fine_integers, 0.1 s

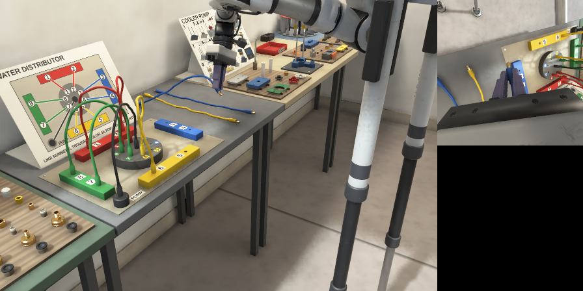R 639 148 163, -21 40 -89, -14 89 43, 12. Base. Camera -303 1047 641, 64 -61 -47, -70 -72 -2
63879,14779,16310,2749,-28833,-6359,1218,0,0,0

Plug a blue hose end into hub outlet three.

64338,14930,18580,3035,-29817,-8125,0,9,2,0
